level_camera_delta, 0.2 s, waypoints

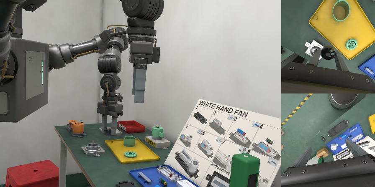R -2 83 621, 0 100 0, -7 0 100, 110. L -119 317 1109, 1 100 0, 79 -1 -61, 44. Camera 414, 1 13 99, 100 -6 0

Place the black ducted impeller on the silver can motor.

R501500501 L439516492500500501489
